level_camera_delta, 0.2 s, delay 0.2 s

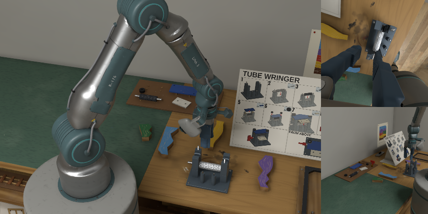R 121 1088 1180, 0 100 -1, -29 0 -96, 35. Base. Camera 1238, -2 62 79, 100 3 0

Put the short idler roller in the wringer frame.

R449490602500500500500 B500500500
